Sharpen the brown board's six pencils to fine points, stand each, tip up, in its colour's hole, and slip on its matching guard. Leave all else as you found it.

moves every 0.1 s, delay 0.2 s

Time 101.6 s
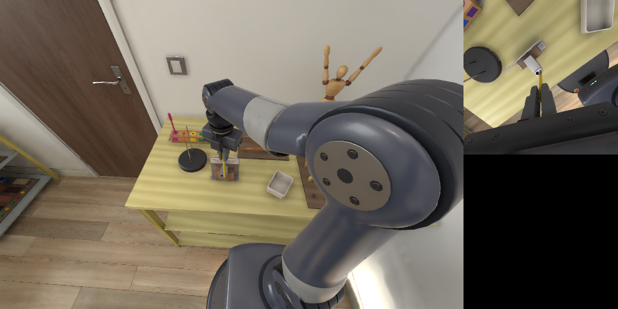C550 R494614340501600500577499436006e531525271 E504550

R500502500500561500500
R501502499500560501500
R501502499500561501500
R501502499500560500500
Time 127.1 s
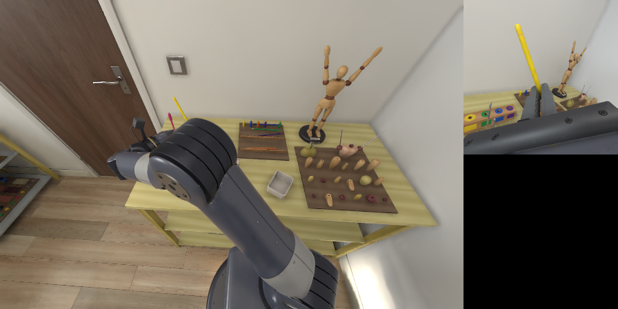C550 R465593367569499573552431450006e485549288 E504550

R485495532472498468500
R487498534471499467500
R488500535471499466500
R490503536471498465500
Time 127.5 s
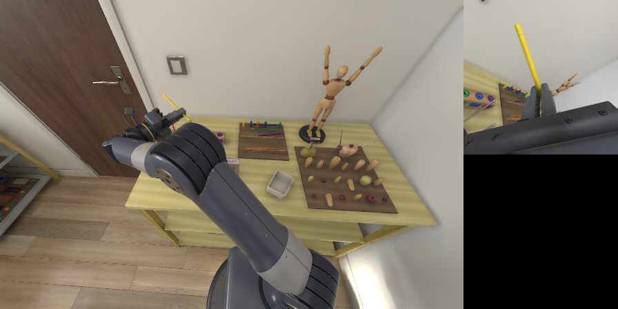C550 R458590381568499574511401488006e481557295 E504550

R493507536470498465500
R496511536470498465500
R498516535470498464500
R500524533469498462500
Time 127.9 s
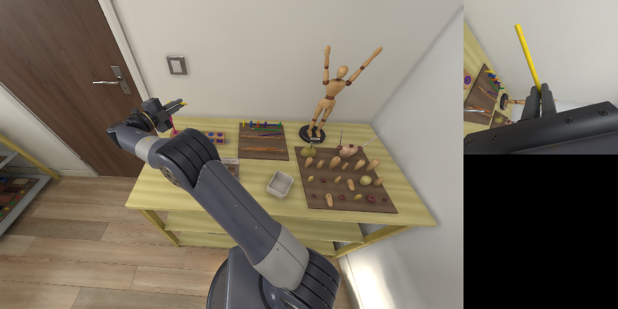C550 R454593397566499575461414533006e478569304 E504550

R501531529469498461500
R502539523471498464500
R502544517476498470500
R503541509486499482500
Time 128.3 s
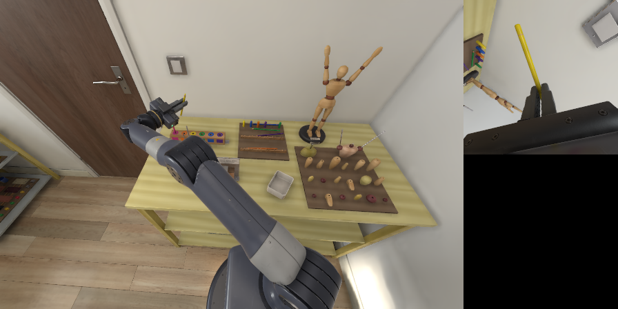C550 R454607412564499577425478562006e476583312 E504550

R502535503494500492500
R501522499498500498500
R501510498
R501503499
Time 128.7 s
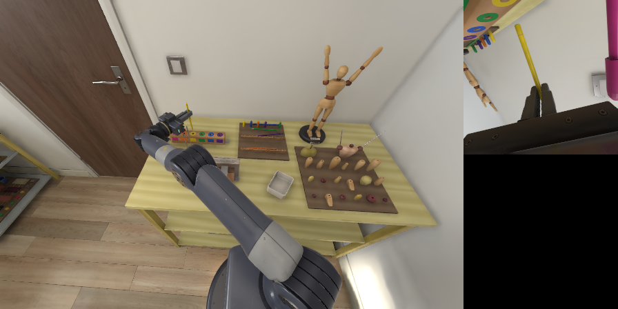C550 R454622415563499578422500563006e475592315 E504550

hold
R501499499
hold
hold
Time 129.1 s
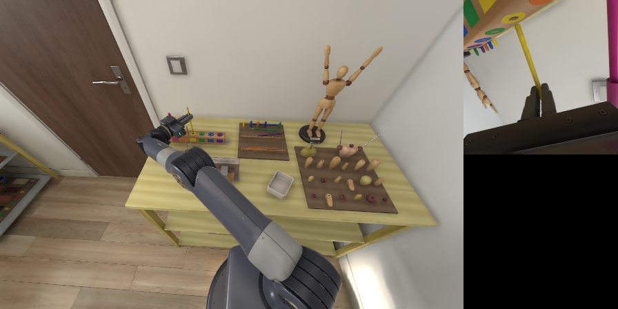C550 R454624415563499578422500563006e474593315 E504550

hold
R501498498
hold
hold
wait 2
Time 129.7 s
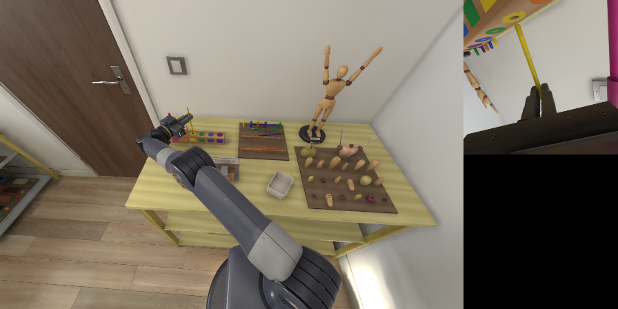C550 R454623414563499578422500563006e474592315 E504550

R501501499
R501504499500501499500
R501504499
R501504499500500500500
R501504499
R501504499
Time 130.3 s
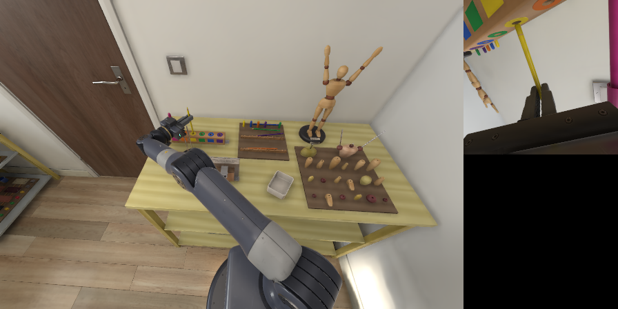C550 R454625414564499577423501564006e474594315 E504550

R501504499
R501503499
hold
hold
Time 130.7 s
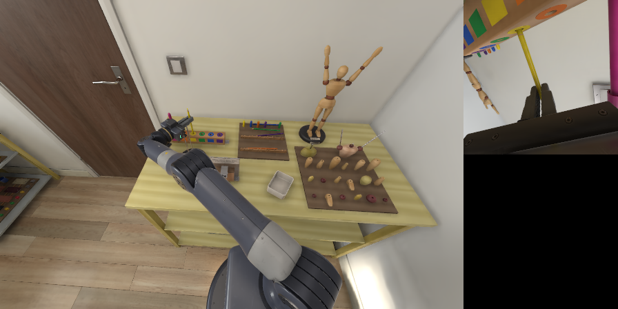C550 R454628414563499577423500563006e474596316 E504550

hold
R501501499
R501503499
R501507499
R501511499
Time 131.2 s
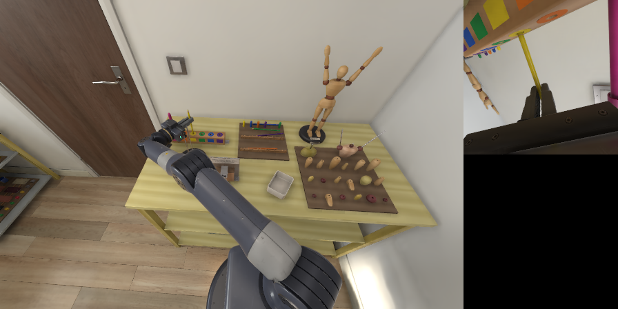C550 R454628414563499577423500563006e474596316 E504550

R501513499
R501512499
R501509499
R501506499
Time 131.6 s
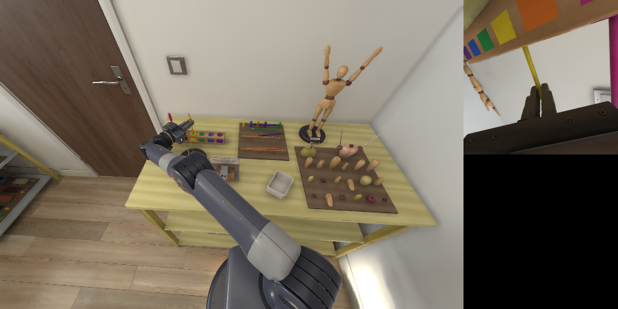C550 R454634414563499577423500564006e473600316 E504550

R501502499
R501500499500500500513
hold
hold
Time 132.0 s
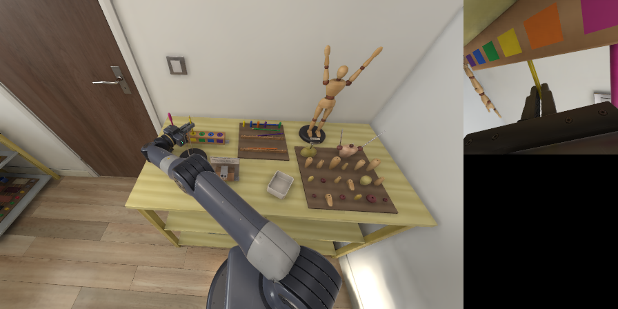C550 R454636414563499577423500563006e473601316 E504550

hold
hold
hold
hold
hold
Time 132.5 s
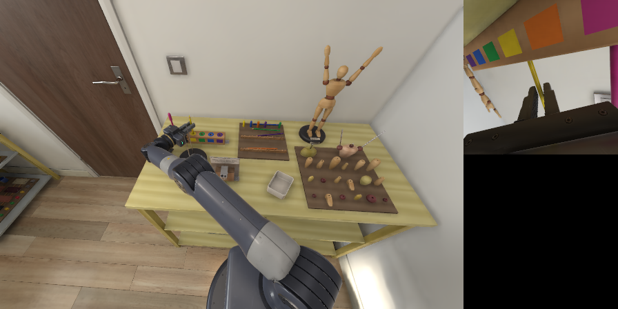C550 R454636414563499577423501563019e473601316 E504550

hold
hold
hold
hold
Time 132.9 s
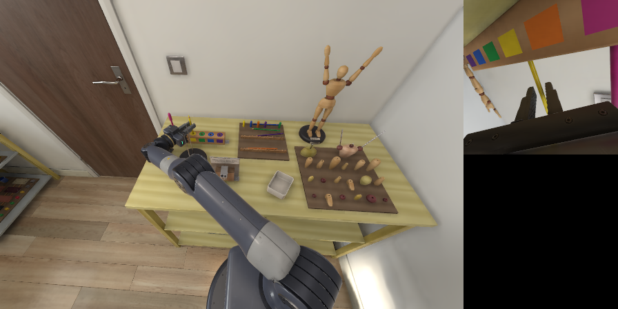C550 R454636414563499577423501563019e473601316 E504550

hold
hold
hold
hold
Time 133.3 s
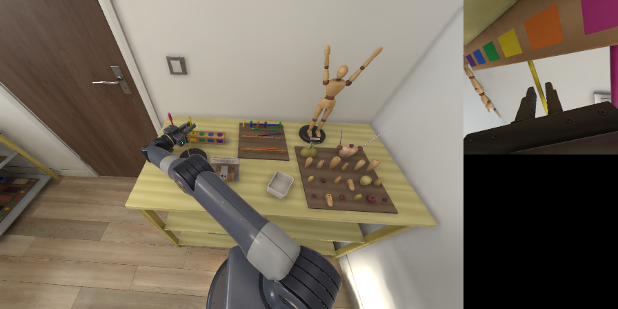C550 R454636414563499577423501563019e473601316 E504550

R498497496
R495494492
R489490484
R485485477500500502500
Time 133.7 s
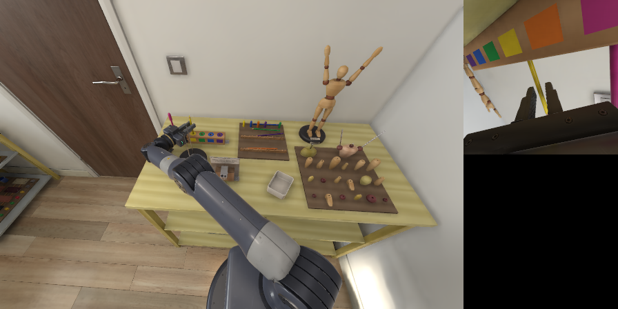C550 R453635413563499577423501563019e472601315 E504550

R481475471502500506500
R482465468503500512503
R493456474505500522500
R506449483508501532500
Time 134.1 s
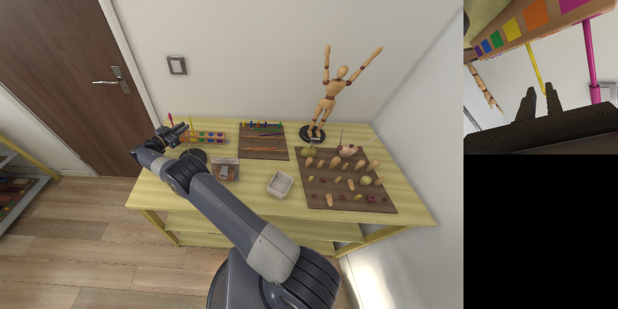C550 R446627403563501578423494563019e470590308 E504550

R520449495509504539500
R531455504509506542500
R540465513508508543500
R547473519508511544500
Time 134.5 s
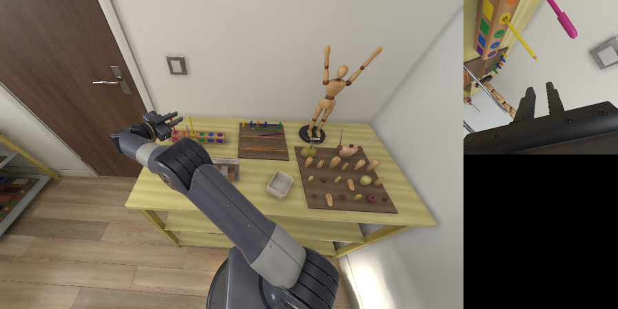C550 R450607398560522577438451562022e480564303 E504550

R550487523507514542500
R551497525506516542500
R551507527505518541500
R550514527504519540500
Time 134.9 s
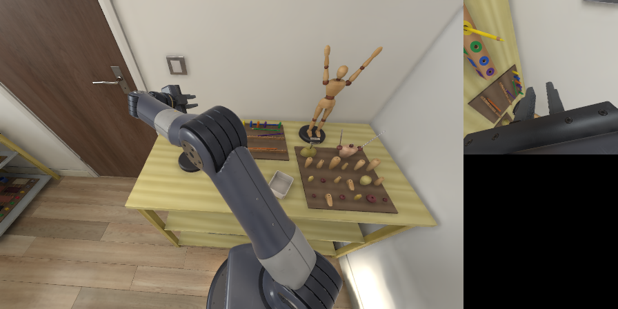C550 R470598407550548572493420559022e498549303 E504550

R547523525502521539500
R545528524500523538500
R542533524499525537500
R539537522497527536500
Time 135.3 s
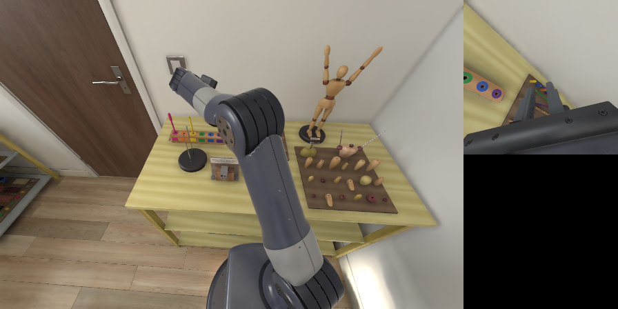C550 R491606418534570562557432546022e512547310 E504550

R536541520495527534500
R534544519494527531500
R530545518495523525500
R527547517496518518500
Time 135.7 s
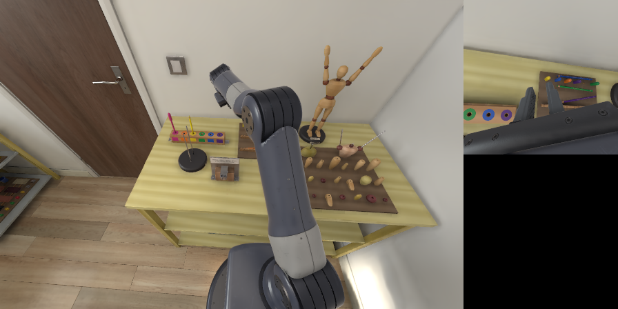C550 R509626429513587547597480511022e522554322 E504550

R520542514497510510500
R513535510499504505500
R506522506500501502500
R502513502
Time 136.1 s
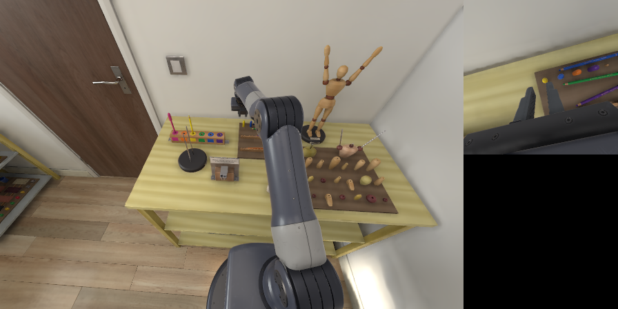C550 R518643435504591541600498493022e528566331 E504550

hold
hold
R501499499
hold
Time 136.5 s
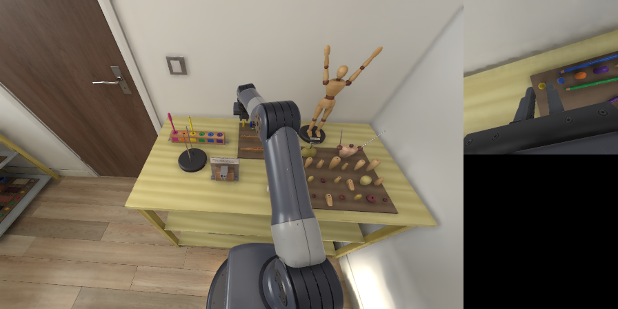C550 R519648436504591541600499493022e528568332 E504550

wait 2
R500501500
R501504501
R501509502
R501511502
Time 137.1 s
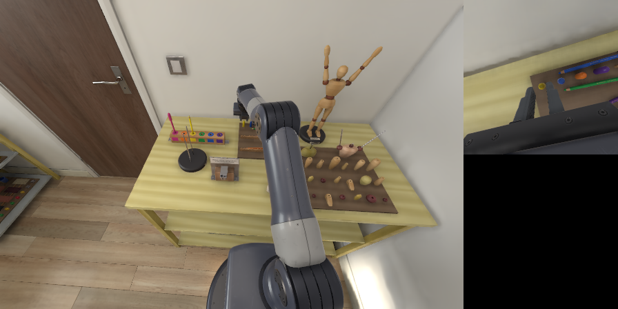C550 R519649436504591541600499493022e528569333 E504550

R501513502
R501513503
R501510502
R501505501
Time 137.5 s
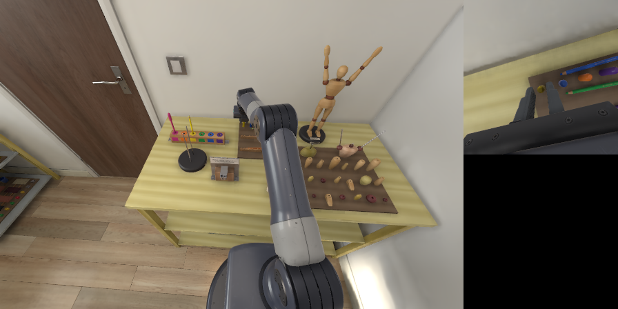C550 R519655438504591541600499493022e528573335 E504550

R501502500
hold
R500499499
R500499499501500500486
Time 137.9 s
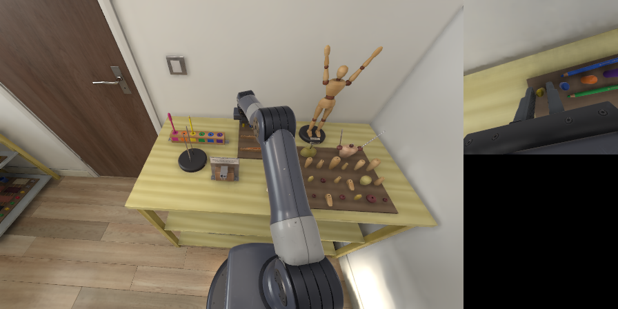C550 R519657438504591541600499493022e528574336 E504550

hold
R501498499500500500500
hold
hold
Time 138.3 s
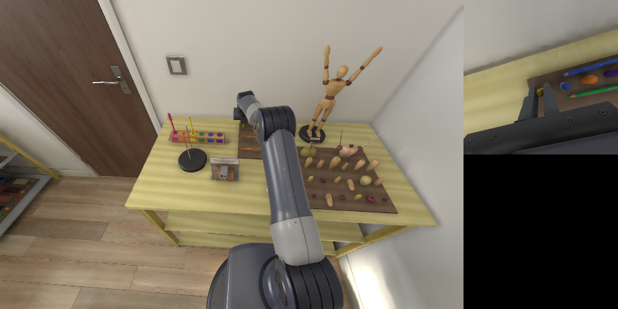C550 R519657438504591542600499493012e528573336 E504550

hold
R500495499500500500505
R500489499
R500479499
R499471498
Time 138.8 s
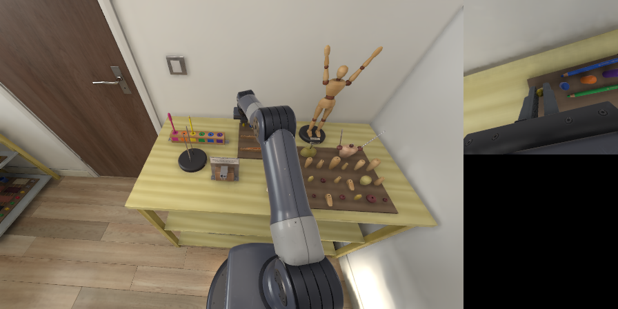C550 R519655438504591542600499493012e528573335 E504550

R490463495500498500500
R479459491499494500500
R466458486498487500500
R456462482497482500500
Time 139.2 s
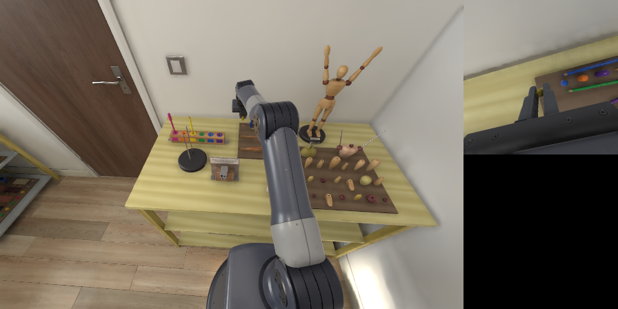C550 R514640437502591541600499497012e526566331 E504550

R451465479498479499500
R449467478499477500500
R448468478499477501500
R447469478499477501500
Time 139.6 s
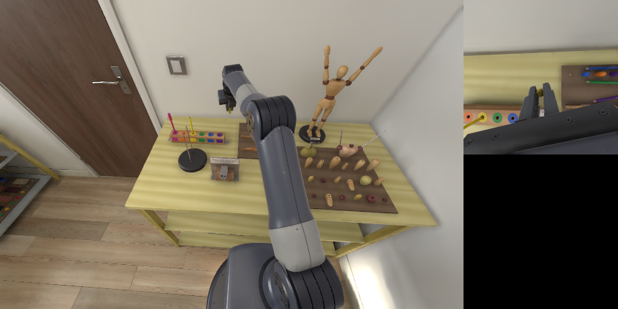C550 R493625429491592538596499527012e520560326 E504550

R447471478500477501500
R447473478501478502500
R446477478502480502500
R449483479502483502500
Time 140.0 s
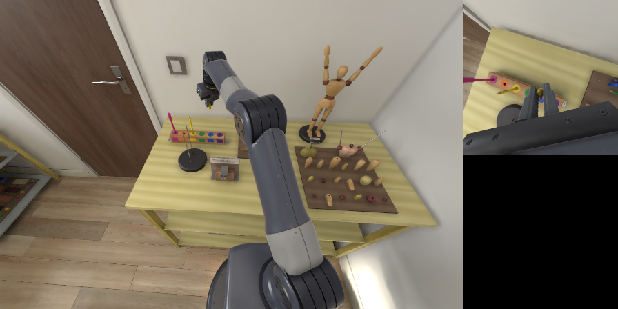C550 R469612420477592532581500558012e513559322 E504550

R462499483502489501500
R478513489
R490516494500499501500
R498510498
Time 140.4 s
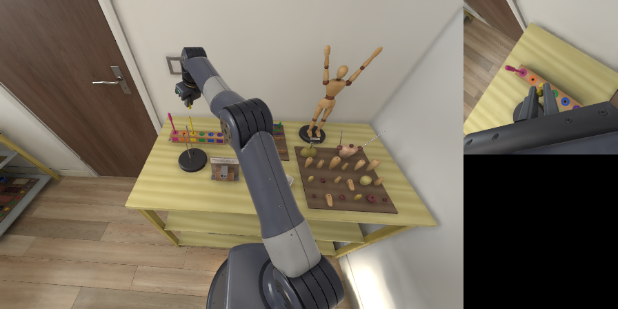C550 R452611413471591529570499571012e507560320 E504550

R501504499
hold
R501499499
hold
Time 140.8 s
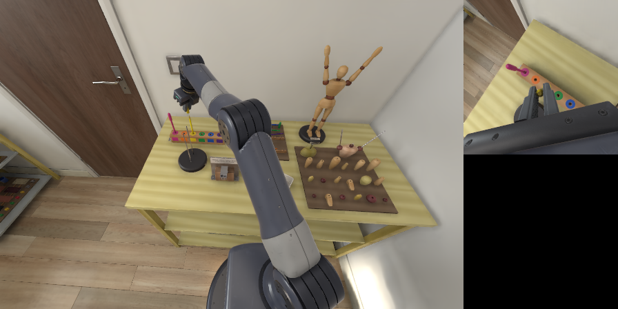C550 R451615413470591529570500572012e506560320 E504550

hold
R502501499501500500500
R503503499
R503504498
R502505499
R501504499
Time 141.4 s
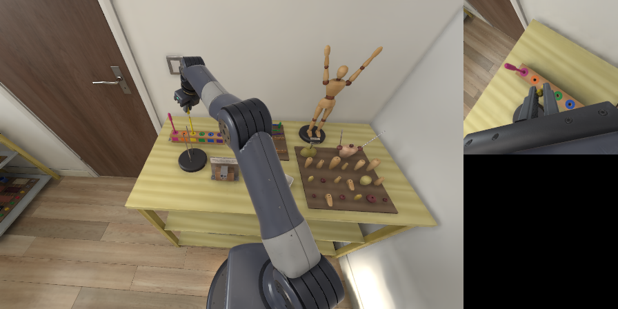C550 R452616413470591530570499572012e507559320 E504550

R501505499
R501505499
R501505499
R501504499
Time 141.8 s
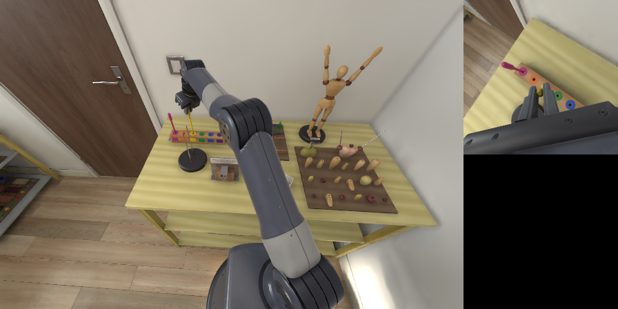C550 R452619413470591530570499572012e507559320 E504550

R501504499
R501506499
R501507499
R501507499
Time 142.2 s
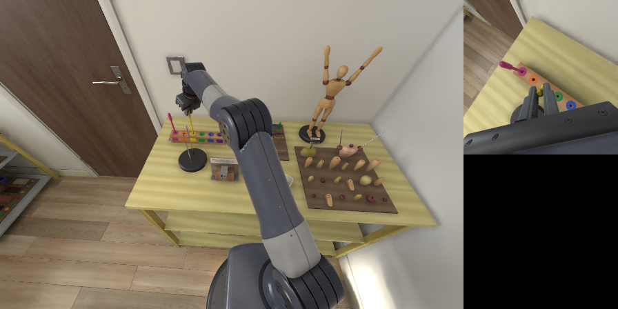C550 R452620413470591530570499572012e507559320 E504550

R501507498
R501508498
R501507499
R501507499
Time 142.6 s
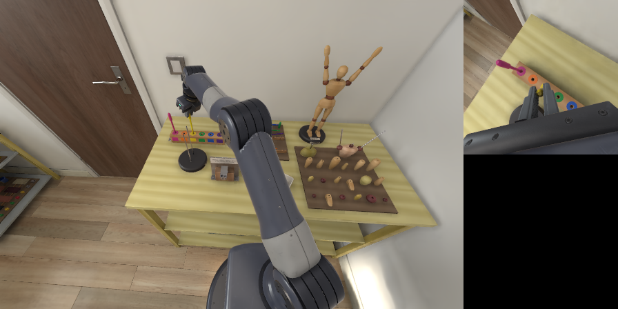C550 R452623413470591530570499572012e507559320 E504550

R501508499
R501508499
R501507499
hold
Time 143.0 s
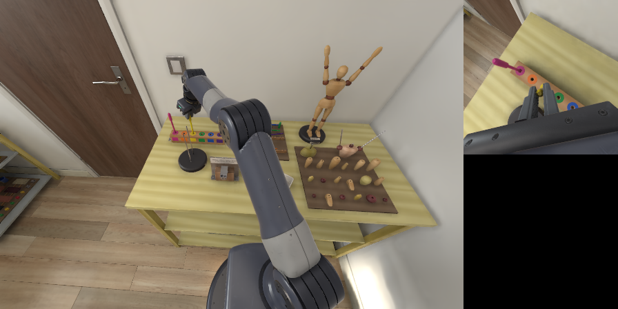C550 R452626413470591530570499572012e506560320 E504550

hold
R501502499
R501500499499500499510
hold
hold
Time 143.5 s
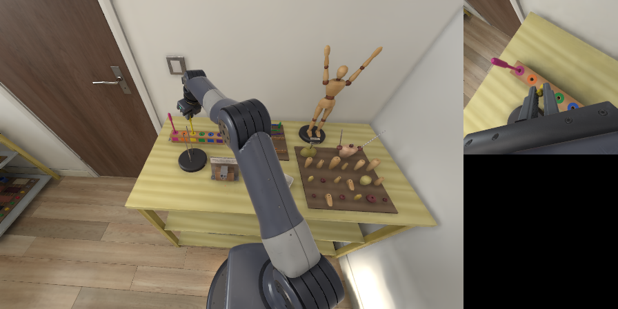C550 R452626413471591530570499572018e506560321 E504550

hold
hold
hold
R502495498
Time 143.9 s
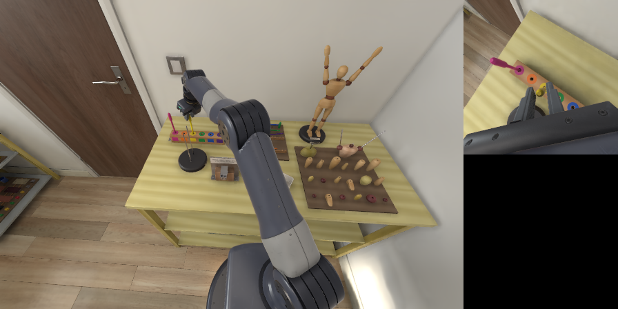C550 R452626413471591529570499572022e506560321 E504550

R504490497
R508481494
R515475492499502501488
R532481490496509504500
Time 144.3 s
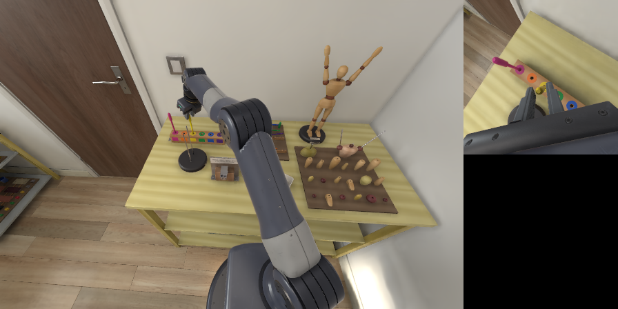C550 R453622412471591529570499572022e507558319 E504550

R548493490492517507500
R556502490486527510500
R557507490481535512500
R556511490478539512500
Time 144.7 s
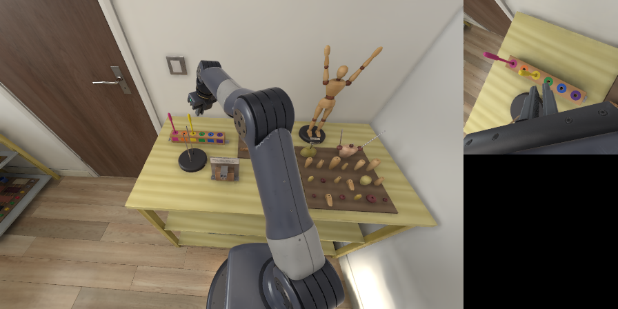C550 R471618408469591526585515551009e518548314 E504550

R557513490477541512500
R556513490477541511500
R557515490476542510500
R557516490476542509500
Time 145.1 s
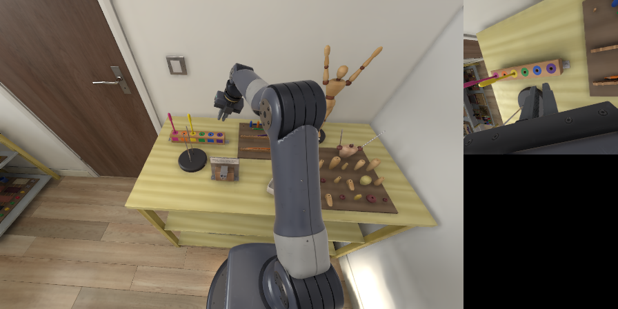C550 R495624403464592516591538486009e529546314 E504550

R555517491476541507500
R556519491474541506500
R554519491474540505500
R554520491475540504500
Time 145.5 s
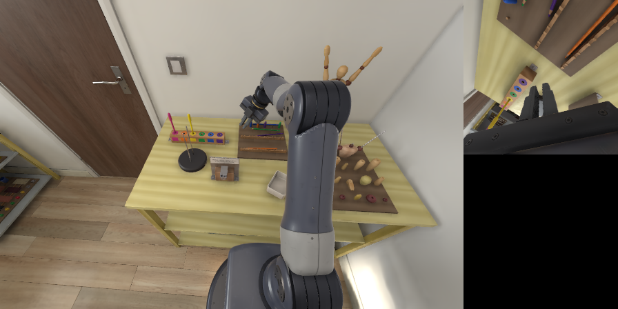C550 R522633399459591504550526418009e541548317 E504550

R551522491476537503500
R548526492481529502500
R542528493487519500500
R526528494494509500500
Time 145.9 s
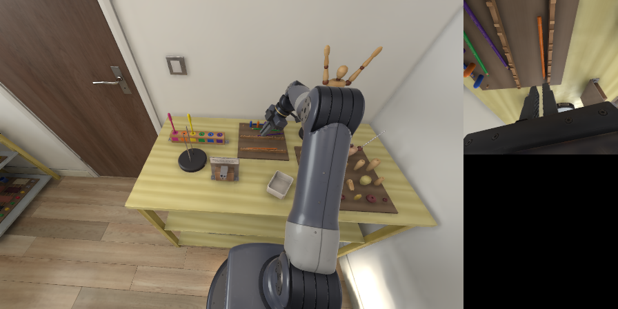C550 R542642395455589497506500400009e553554322 E504550

R510526496498503500500
R502519497
R500510499
R500503499
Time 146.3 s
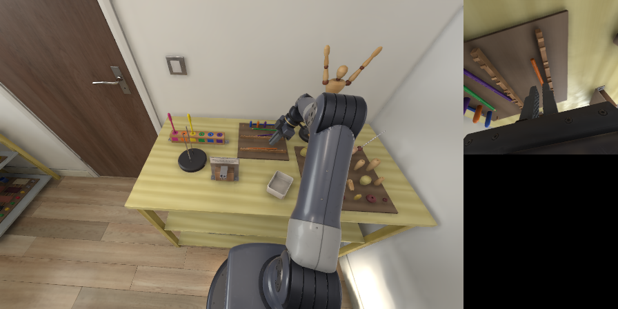C550 R549653394454589495498493400009e557559325 E504550

hold
hold
hold
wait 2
R499499500
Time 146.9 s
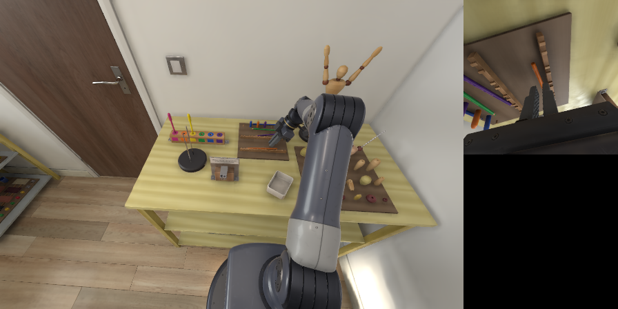C550 R549654394455589495498493400009e557559326 E504550

hold
R500500499
hold
hold
R500501499501500500500
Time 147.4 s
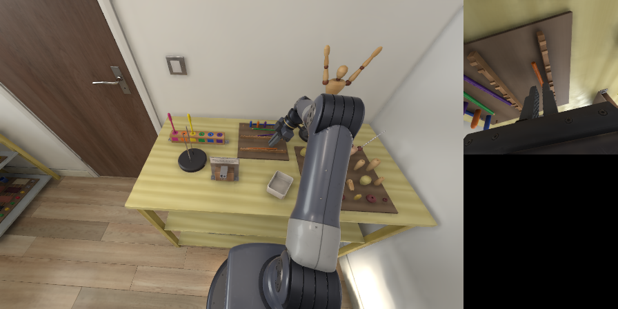C550 R548654394455589495498493400009e557560326 E504550

R501503498
R501504498
R500505498
R500506498
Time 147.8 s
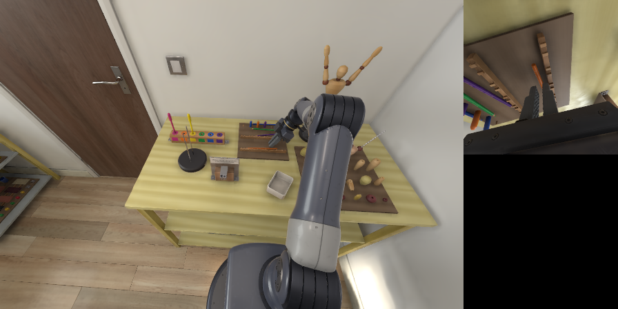C550 R549655393455589496498494400009e557560326 E504550

R500506498
R500505499
R500505499
R500499499
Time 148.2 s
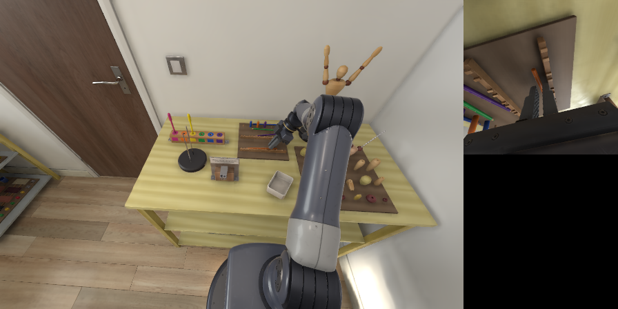C550 R549658393455589496498494400010e557561326 E504550

hold
hold
hold
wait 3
R500495499
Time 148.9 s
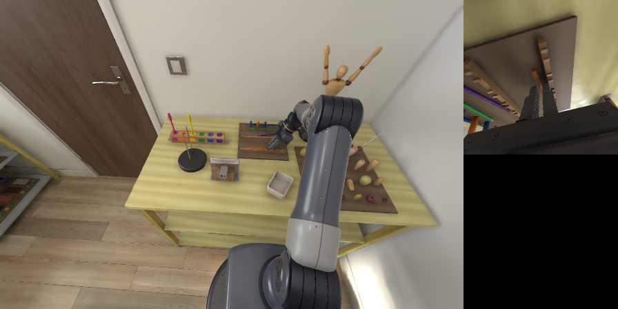C550 R549658393455589496498494400009e557561326 E504550

R500492500
R500490500
R500491500
R500494499
hold
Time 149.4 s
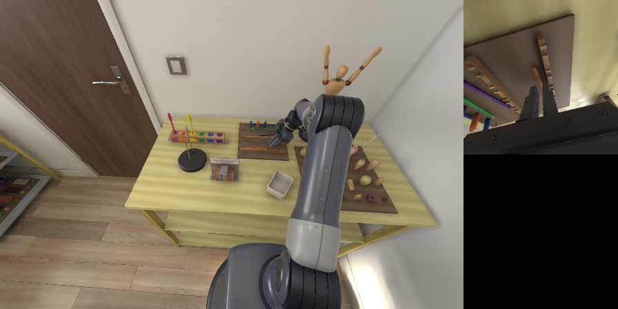C550 R549654393455589496498494400009e557559326 E504550

hold
hold
R500501499
R500503500
R500505499
